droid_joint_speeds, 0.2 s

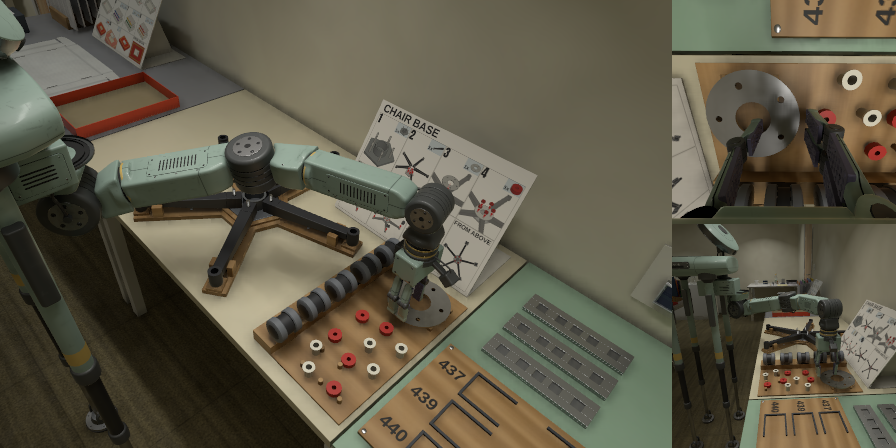R joints 30 102 96 46 78 94 15, 636 -548 56, 0 0 -100, -100 1 0, 54. Torso joints 531. Base. Camera 40 -884 828, 55 51 -66, 71 -70 6

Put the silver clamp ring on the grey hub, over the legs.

[-0.03, -0.08, 0.03, 0.08, 0.03, -0.09, -0.04, 0.55, 0.000, 0.000, 0.000, 0.00]
